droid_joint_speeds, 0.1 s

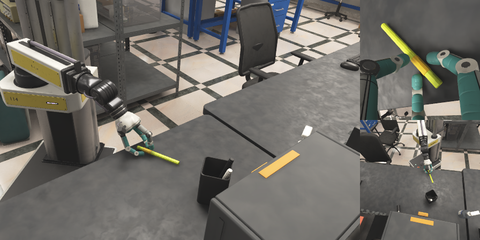R joints -60 5 5 9 -48 167, 335 544 16, 23 63 -74, -26 -69 -68, 33, tips 0 -27 146, 22 7 145, -23 7 145. Torso joints 507. Camera 1168 707 746, -82 -5 -58, -10 99 6

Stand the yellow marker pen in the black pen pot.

[-0.01, -0.001, -0.001, -0.03, 0.00, 0.00, 0.74, 0.000, 0.000, 0.000, 0.009, -0.005, 0.001, 0.000, 0.000, 0.000, -0.001]
